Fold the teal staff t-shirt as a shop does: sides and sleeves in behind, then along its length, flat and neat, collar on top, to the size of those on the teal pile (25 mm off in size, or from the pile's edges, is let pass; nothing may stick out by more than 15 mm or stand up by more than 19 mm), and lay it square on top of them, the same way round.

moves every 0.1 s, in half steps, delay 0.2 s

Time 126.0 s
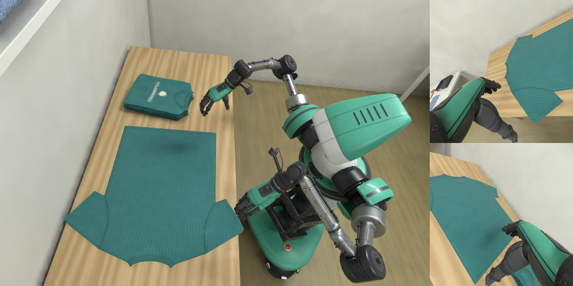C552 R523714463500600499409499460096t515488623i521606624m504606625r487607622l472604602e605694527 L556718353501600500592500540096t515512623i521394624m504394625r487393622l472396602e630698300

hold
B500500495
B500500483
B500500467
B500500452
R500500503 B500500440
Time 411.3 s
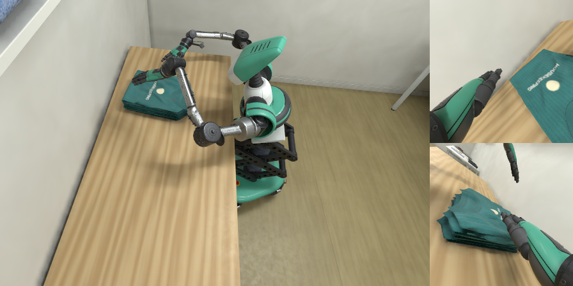C552 R465758590481593469452464420030t556604575i527643597m504653602r483642601l460623585e563734648 L449724501494600501596507472030t556396574i527357597m504346602r483356598l461377585e514719430

R500536497496486502500
R501534499497492500500
R501532499 L501498501
R501530499500498500500
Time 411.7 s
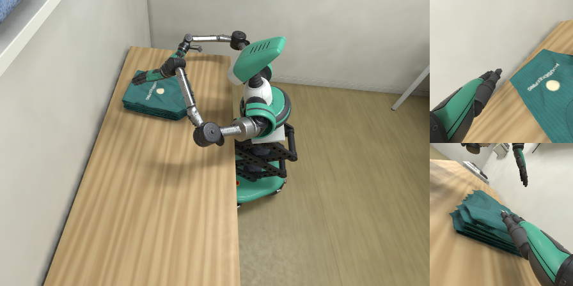C552 R465767589484591463464460416030t556604575i527643597m504653602r483642601l460623585e560736647 L449724501494600501596507472030t556396574i527357597m504346602r483356598l461377585e514719430

R501532499
R500530500
R501526501
R501518501
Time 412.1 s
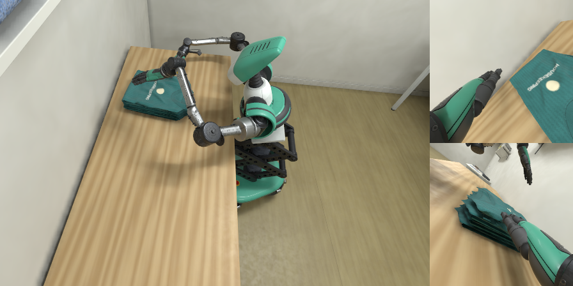C552 R465773588485591462466459415030t556604575i527643597m504653602r483642601l460623585e559738647 L449723502494600501596507472030t556396574i527357597m504346602r483356598l461377585e514719430

R501514501r500499500
R501510501r499500499
R500506503i500499500r499500498
R502506507r499500498
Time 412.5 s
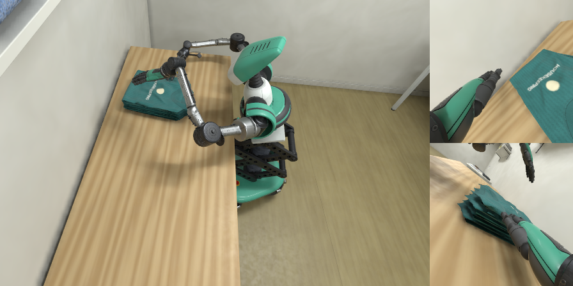C552 R465778589484591462466459415030t556604575i527644597m504653602r483643600l460623585e559739647 L449723502493600501596507472030t556396574i527357597m504346602r483356598l461377585e514719430

R502506510r499501497
R503504511m500500501r499501496
R503504511i500499502r499501495
R503502511r499503493
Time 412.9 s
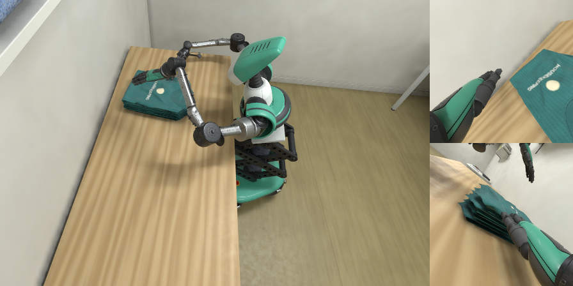C552 R465778589484591461467458416030t556604575i527644596m504654601r483644599l460623585e560739647 L449724501494600501596507472030t556396574i527357597m504346602r483356598l461377585e514719430

R502502510r499502495
R503500508i500498503m500498503r499504494
R503500506i500497503r500498504
R502500504r501497507
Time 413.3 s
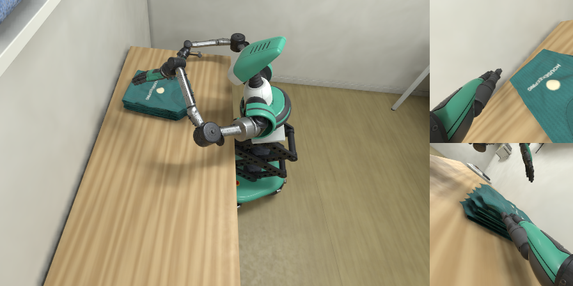C552 R466778591484591462466459415031t556604575i527645595m505655600r482647591l460623585e560739647 L449724502494600501596507472030t556396574i527357597m504346602r483356598l461377585e514719430

R500502503m500499501
R500502503
hold
Rm499500499r500499502
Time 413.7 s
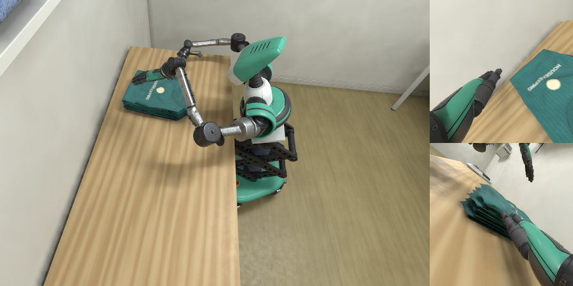C552 R466778592484591462466459415030t556604575i527644596m505654601r482646596l460623585e561739647 L449723502494600501596507472030t556396574i527357597m504346602r483356598l461377585e514719430

Rr500498502
Ri501498503m499500498
R501502501m499500498
R501500501m499500498
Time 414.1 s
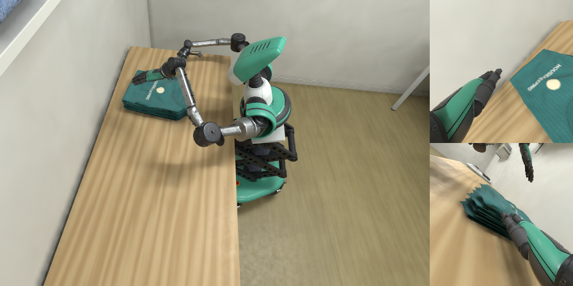C552 R466778592484591462466458415030t556604575i527643597m505654602r482645597l460623585e561739647 L449723502494600501596507472030t556396574i527357597m504346602r483356598l461377585e514719430

R501494501i500498502m499501496
R501490501m499502495
R500484500m500503493
R500480500m501500500
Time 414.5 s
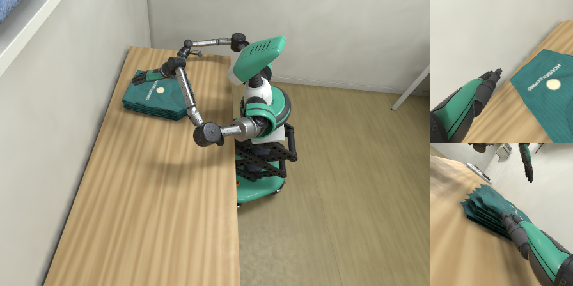C552 R466777592484591462466459415030t556604575i527643598m504654601r482645597l460623585e561739647 L449724502494600501596507472030t556396574i527357597m504346602r483356598l461377585e514719430

R500474500m501498504r500501500
R500470500i500501499m500498504
R499466499i500502498m500498503e500486500
R499464499500502500500
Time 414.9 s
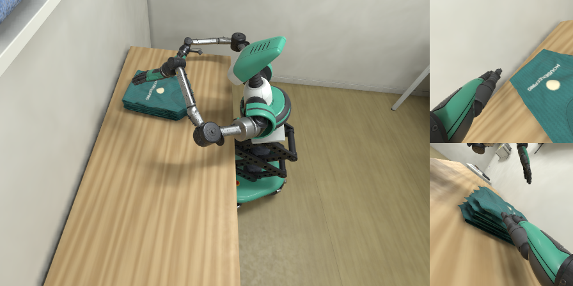C552 R466773593485591462466459415029t556604575i527642599m504654600r482645597l460623585e561739647 L449723502494600501596507472030t556396574i527357597m504346602r483356598l461377585e514719430

R501462499503506500500
R501460499503510500500
R499458499504514498500
R497458497506518497500
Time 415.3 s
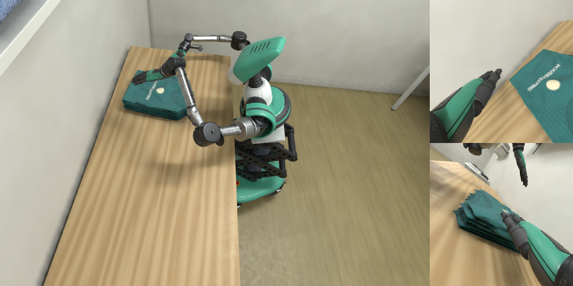C552 R466766592484592464464460416030t556604575i527644597m504653602r482645598l460623585e561736648 L449724502494600501596507472030t556396574i527357597m504346602r483356598l461377585e514719430

R500458497506524497500
R500458497506526497500
R498456496507528496500
R498458496508530494500
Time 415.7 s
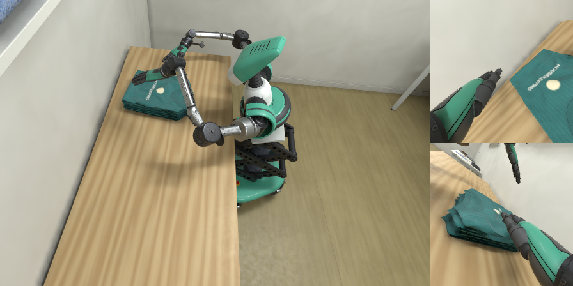C552 R466757592481593470451464421030t556604575i527644597m504653602r482645598l460623585e564734648 L449724502494600501596507472030t556396574i527357597m504346602r483356598l461377585e514719430

R498458496507530493500
R498460496506530494500
R496460496506530494500
R496462496506530494500e496480499
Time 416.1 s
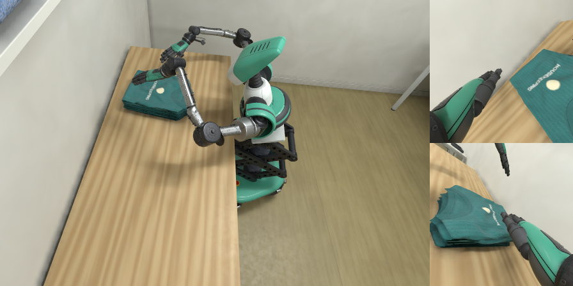C552 R465749592480596479433471431030t556604575i527644597m504653602r482645598l460623585e566731649 L449724502494600501596507472030t556396574i527357597m504346602r483356598l461377585e514719430

R497462494506528494500e493478493
R498464493506526494500e493478493
R498466493504526496500e487480493
R497468492503526494500e486478492
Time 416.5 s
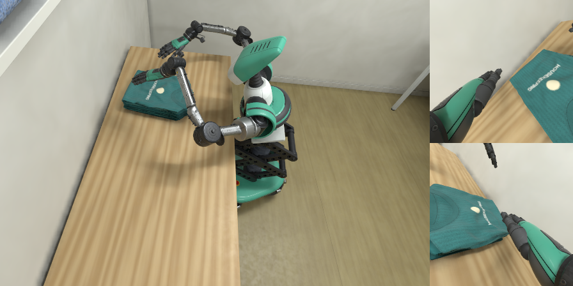C552 R465741591480597487419476446030t556604575i527644597m504653602r482645598l460623585e565728648 L449723502493600501596507472030t556396574i527357597m504346602r483356598l461377585e514719430

R498466490503526494500
R498466490504528493500
R498468487504528493500
R495470485503528494500
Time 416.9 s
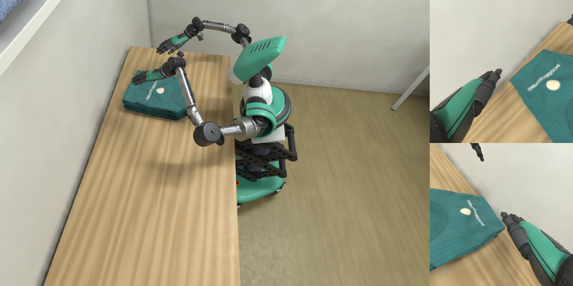C552 R464735590482598492409481462030t556604575i527644597m504653602r482645598l460623585e562723646 L449723502494600501596507472030t556396574i527357597m504346602r483356598l461377585e514719430

R495470485503528494500
R497470486503528494500
R498472484501526493500
R498476484501524493500
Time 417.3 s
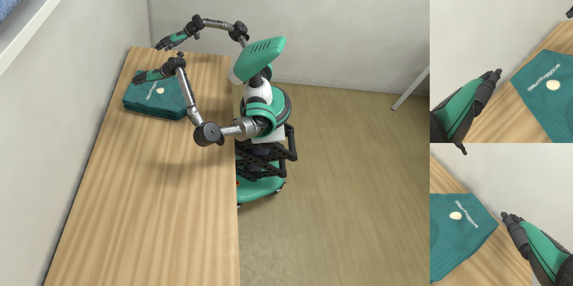C552 R464729587486599497403485479030t556604575i527644597m504653602r482645598l460623585e557718643 L449724502494600501596507472030t556396574i527357597m504346602r483356598l461377585e514719430

R497478486500522494500
R497482489501520496500e485472481
R500484492501516496500
R500488492500512497500
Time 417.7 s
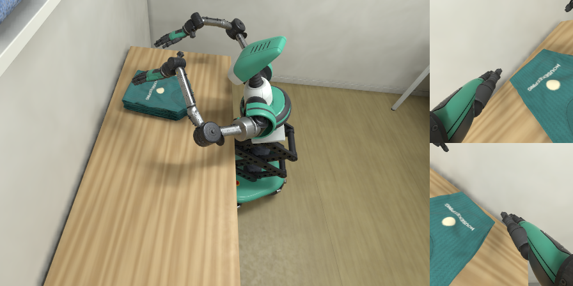C552 R463724584490600499401490497030t556604575i527644597m504653602r482645598l460623585e552712639 L449724502494600501596507472030t556396574i527357597m504346602r483356598l461377585e514719430

R500492494501508499500
R500496497501504499500
hold
hold
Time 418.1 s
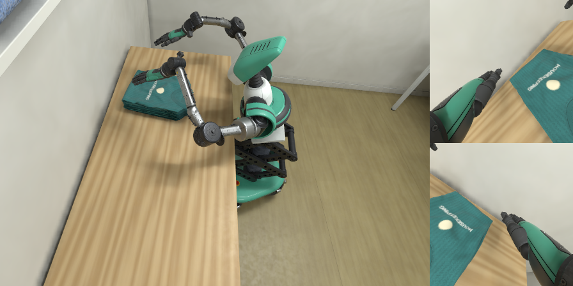C552 R463722583492600501401492507030t556604575i527644597m504653602r482645598l460623585e550708636 L449723502494600501596507472030t556396574i527357597m504346602r483356598l461377585e514719430

hold
R500502503500498500500
R502504504499496501500
R502506507500494503500
R503510511500490503500
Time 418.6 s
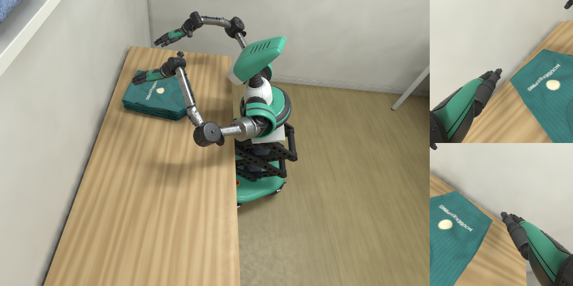C552 R463722583493600501400493506030t556604575i527644597m504653602r482645598l460623585e549708636 L449724502494600501596507472030t556396574i527357597m504346602r483356598l461377585e514719430

R505512513500488503500
R503516514500486503500
R503518517500484503500
R503522520499480501500
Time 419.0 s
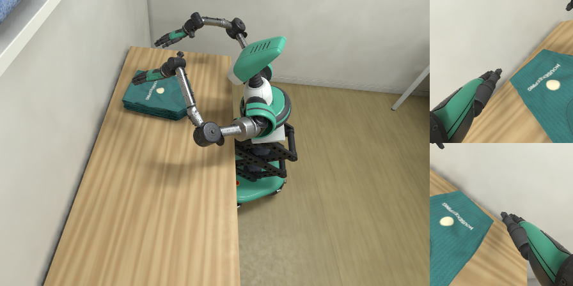C552 R464724585491600500400491499030t556604575i527644597m504653602r482645598l460623585e552711638 L449724502494600501596507472030t556396574i527357597m504346602r483356598l461377585e514719430

R505524521500478503500
R506526523499476504500
R506528525499474504500
R506532528499472504500
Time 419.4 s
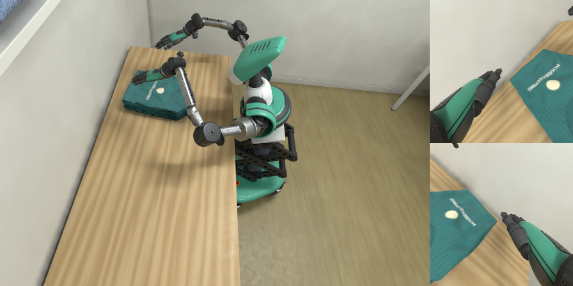C552 R464729589489599499402489484030t556604575i527644597m504653602r482645598l460623585e555716642 L449724502494600501596507472030t556396574i527357597m504346602r483356598l461377585e514719430

R505534530497472506500
R503536528497472506500
R503536525499472504500
R503536525497472503500
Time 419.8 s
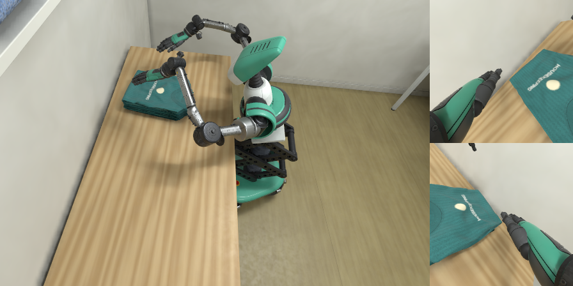C552 R465736595486599495408485465030t556604575i527644597m504653602r482645598l460623585e561722646 L449724502494600501596507472030t556396574i527357597m504346602r483356598l461377585e514719430

R503536525497474503500
R502536524496474504500
R503536523496474504500
R502536524497472503500
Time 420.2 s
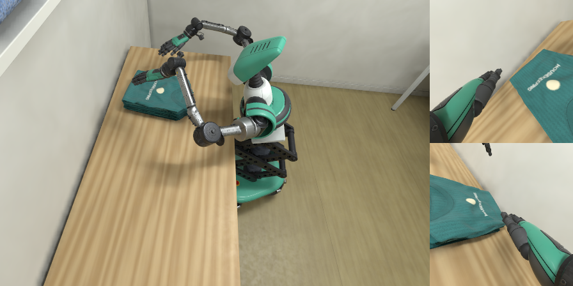C552 R465743600484598491417482448030t556604575i527644597m504653602r482645598l460623585e565727648 L449724502494600501596507472030t556396574i527357597m504346602r483356598l461377585e514719430

R502538524497472503500
R500540523497472503500
R500542523497472503500
R500542523497470503500
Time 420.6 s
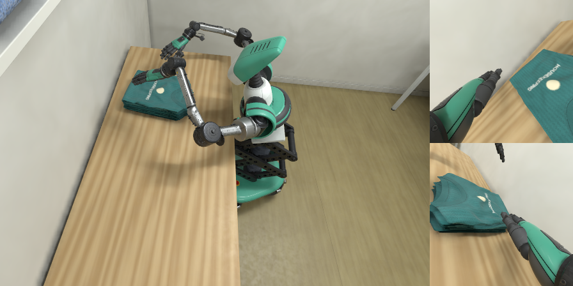C552 R465751605484598485429478433030t556604575i527644597m504653602r482645598l460623585e567731649 L449724502494600501596507472030t556396574i527357597m504346602r483356598l461377585e514719430

R502542524497470503500
R500542523497472503500e482502496
R500542520497474500500
R500538517497476500500
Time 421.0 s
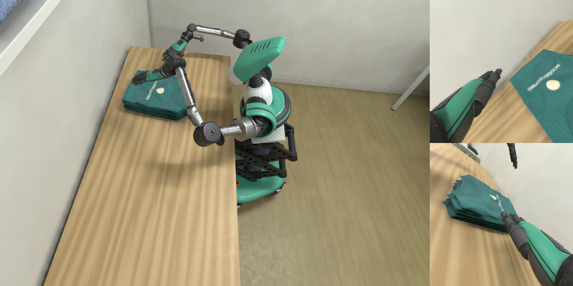C552 R465760609486597480446475420030t556604575i527644597m504653602r482645598l460623585e565733648 L449724502494600501596507472030t556396574i527357597m504346602r483356598l461377585e514719430

R500540517497476500500
R500536514497478503500
R500532511497482503500
R502528507497486500500
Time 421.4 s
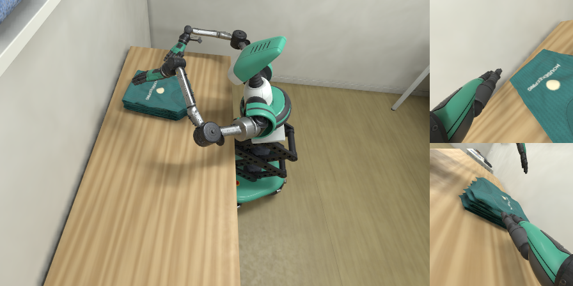C552 R465768612489596475461473412030t556604575i527644597m504653602r482645598l460623585e561734647 L449724502494600501596507472030t556396574i527357597m504346602r483356598l461377585e514719430

R500528503497488500500
R497526497497488500500
R494526492497490500500
R493524487497492500500
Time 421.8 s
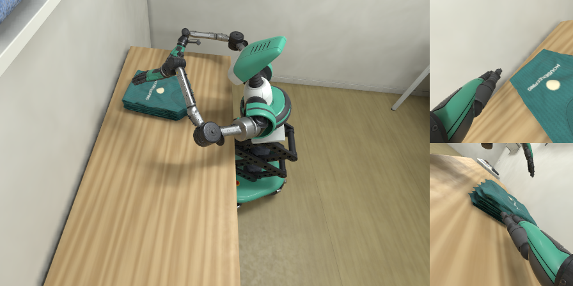C552 R465775613491595472471470409030t556604575i527644597m504653602r482645598l460623585e557736646 L449723502494600501596507472030t556396574i527357597m504346602r483356598l461377585e514719430

R491520483496494502500
R491514483
R493508482499498501500
R495502482
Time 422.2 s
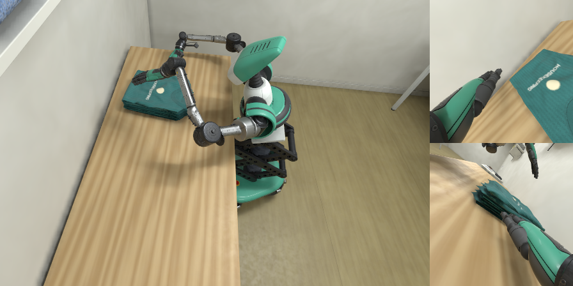C552 R463779611492595468476467408030t556604575i527644597m504653602r482645598l460623585e553738644 L449724502494600501596507472030t556396574i527357597m504346602r483356598l461377585e514719430

R497498480e496492499
R498496482
R497496480
R497498483
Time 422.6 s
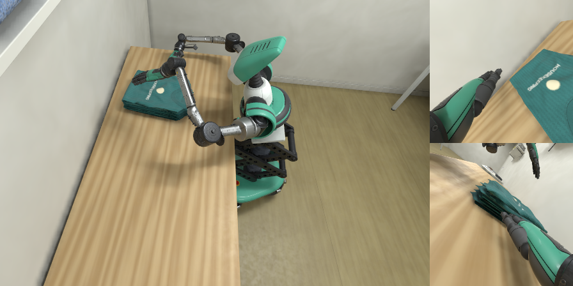C552 R462780607492594468477467408030t556604575i527644597m504653602r482645598l460623585e551738644 L449724502494600501596507472030t556396574i527357597m504346602r483356598l461377585e514719430

R497496483
R498494484
R498492484
R497492486
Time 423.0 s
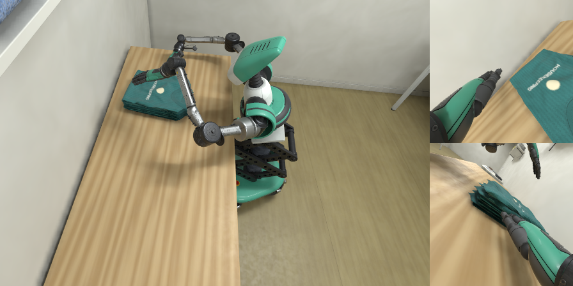C552 R462779603492594468477467408030t556604575i527644597m504653602r482645598l460623585e551738643 L449724502494600501596507472030t556396574i527357597m504346602r483356598l461377585e514719430

R497492486
R498494487
R500496489
R500498489
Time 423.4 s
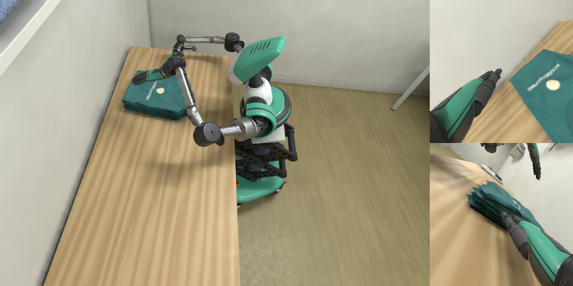C552 R461778600492594468477467408030t556604575i527644597m504653602r482645598l460623585e550737643 L449724502494600501596507472030t556396574i527357597m504346602r483356598l461377585e514719430

R498498490
R498500490
R500500492
R500500494
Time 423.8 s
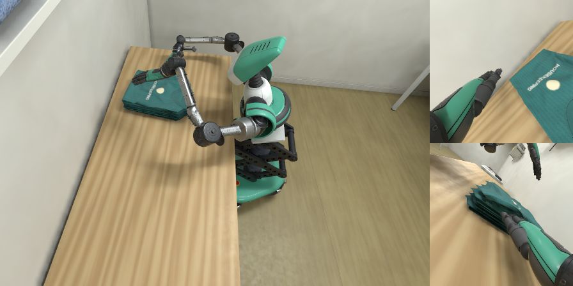C552 R461778598492594468477467408030t556604575i527644597m504653602r482645598l460623585e550737643 L449724502494600501596507472030t556396574i527357597m504346602r483356598l461377585e514719430

R500498494
Rm500501500
hold
R500500497
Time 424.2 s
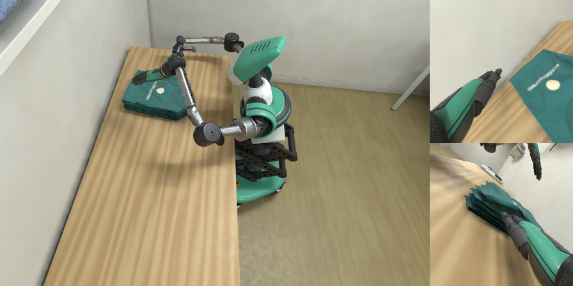C552 R461778597492594468477467408030t556604575i527644597m504653602r482645598l460623585e550737643 L449724502494600501596507472030t556396574i527357597m504346602r483356598l461377585e514719430

hold
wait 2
Rm500500499
R500498500m500500499
Rm500500498
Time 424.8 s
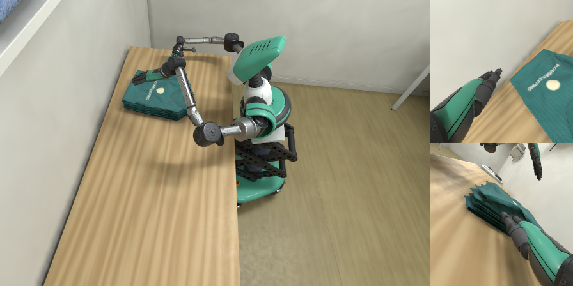C552 R460778596492594468477467408030t556604575i527644597m504654602r482645598l460623585e550737643 L449724502494600501596507472030t556396574i527357597m504346602r483356598l461377585e514719430

R500496500m500501497
R500494500m500502496
R501490501m500502495
R501488501m500500498
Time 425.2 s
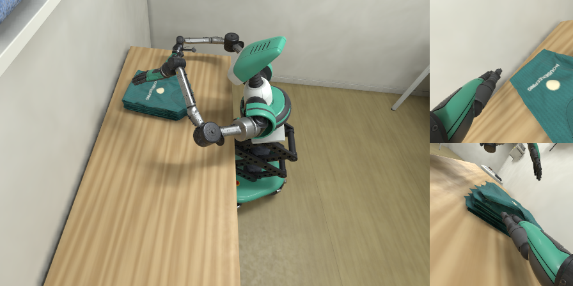C552 R460778596492594468477467408029t556604575i527644597m504652604r482645598l460623585e549737643 L449724502494600501596507472030t556396574i527357597m504346602r483356598l461377585e514719430

R502488504m500501498
R502490507m500501500
R503492511
R503496517
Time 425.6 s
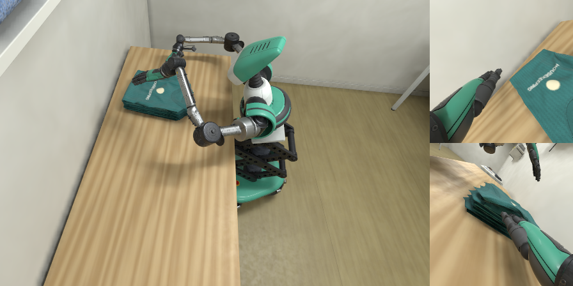C552 R460776597492594468477467408029t556604575i527644597m504653602r482645598l460623585e550737643 L449724502494600501596507472030t556396574i527357597m504346602r483356598l461377585e514719430

R505496524
R506498528
R506496528
R505496527
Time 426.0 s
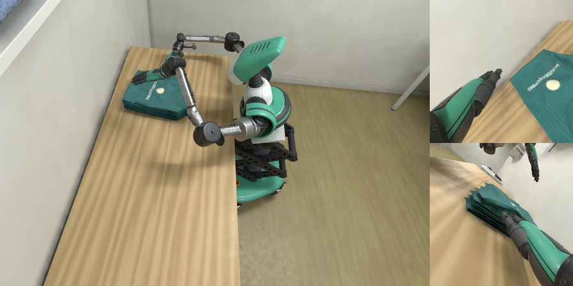C552 R461775600491594468477467408030t556604575i527644597m504654602r482645598l460623585e550737643 L449724502494600501596507472030t556396574i527357597m504346602r483356598l461377585e514719430

R505492527e504492501
R505488527
R505484527
R505482521
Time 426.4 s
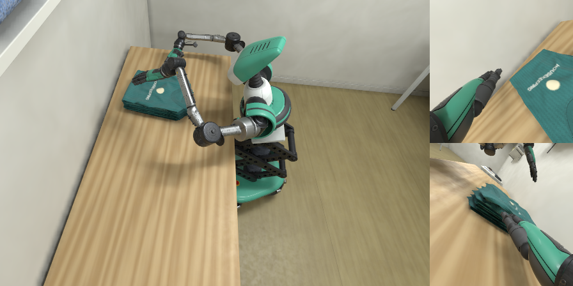C552 R462774606491594468477467408030t556604575i527644597m504654602r482645598l460623585e551736644 L449724502494600501596507472030t556396574i527357597m504346602r483356598l461377585e514719430

R505478515
R504476507
R503474500501500499500
R501470496501502499500
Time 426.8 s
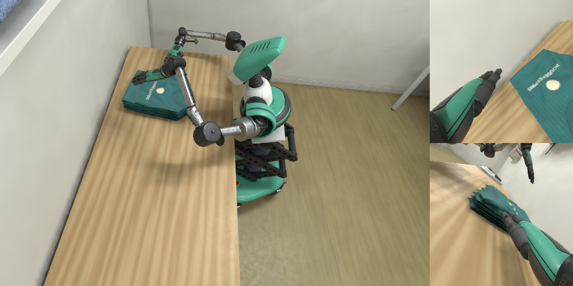C552 R463770610491594468477467408030t556604575i527644597m504654602r482645598l460623585e552735644 L449724502494600501596507472030t556396574i527357597m504346602r483356598l461377585e514719430

R501466493
R503464491503504500500
R503466489
R501468487
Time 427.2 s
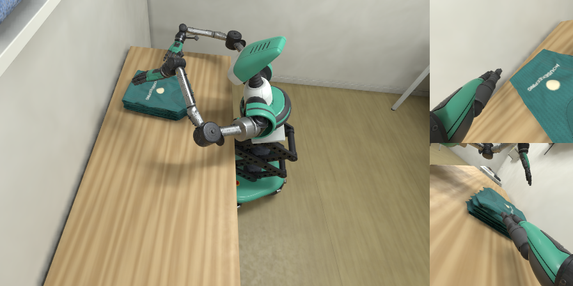C552 R463764610492595469476468408030t556604575i527644597m504654602r482645598l460623585e552734644 L449724502494600501596507472030t556396574i527357597m504346602r483356598l461377585e514719430

R500476489500502500500
R500484492
R501490496
hold
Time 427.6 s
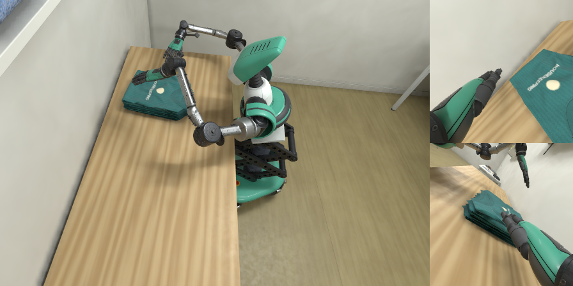C552 R464758608491595470475469408030t556604575i527644597m504654602r482645598l460623585e553732644 L449724502494600501596507472030t556396574i527357597m504346602r483356598l461377585e514719430

R501498499
hold
hold
R500502500
R500504503
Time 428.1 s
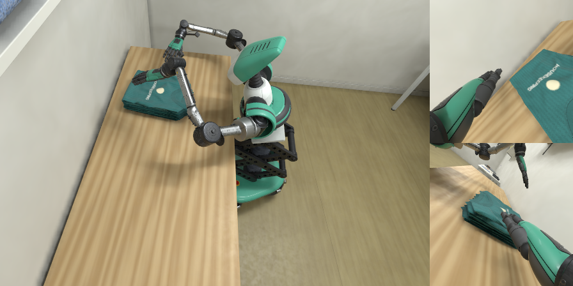C552 R464757607491595470474469409030t556604575i527644597m504654602r482645598l460623585e553732644 L449724502494600501596507472030t556396574i527357597m504346602r483356598l461377585e514719430

R499508504
R497514506
R499520507500498500500e496498499
R497524509
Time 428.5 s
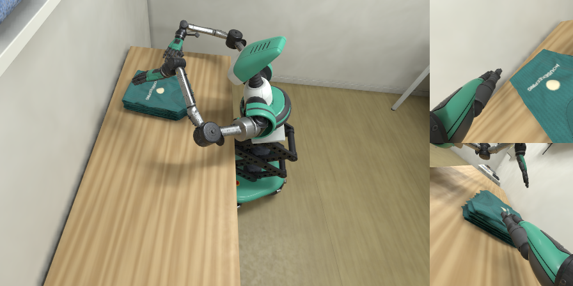C552 R464758608491595470474469409030t556604575i527644597m504654602r482645598l460623585e553732644 L449724502494600501596507472030t556396574i527357597m504346602r483356598l461377585e514719430

R496528510499498501500
R496532510497498500500
R496534510
R496536507500498500500
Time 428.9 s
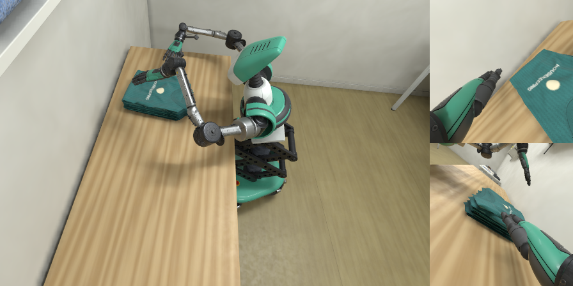C552 R463764609491595469476468408030t556604575i527644597m504654602r482645598l460623585e552733644 L449724502494600501596507472030t556396574i527357597m504346602r483356598l461377585e514719430

R496536504
R497532503500498500500
R497532500
R497530497
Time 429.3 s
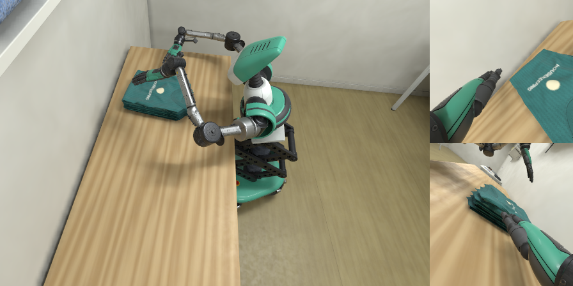C552 R462771611492595469476468408030t556604575i527644597m504654602r482645598l460623585e551735643 L449724502494600501596507472030t556396574i527357597m504346602r483356598l461377585e514719430

R498530493
R500526492
R500520492
R498510490
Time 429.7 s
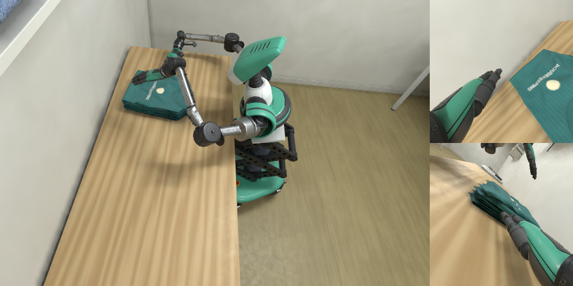C552 R461778610492595468477467408030t556604575i527644597m504654602r482645598l460623585e550738643 L449724502494600501596507472030t556396574i527357597m504346602r483356598l461377585e514719430

R497504489
R497500486e496492499
R498498484
R497496483
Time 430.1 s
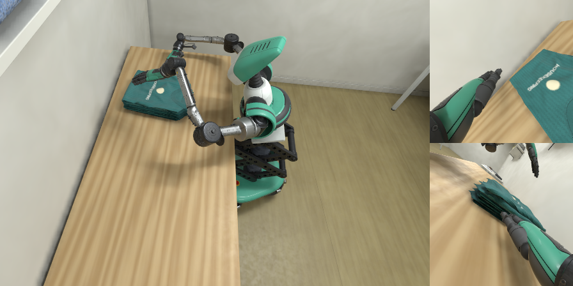C552 R460780608492595468477467408030t556604575i527644597m504654602r482645598l460623585e549739642 L449724502494600501596507472030t556396574i527357597m504346602r483356598l461377585e514719430

R497496483
R498496482
R498496484
R497494486
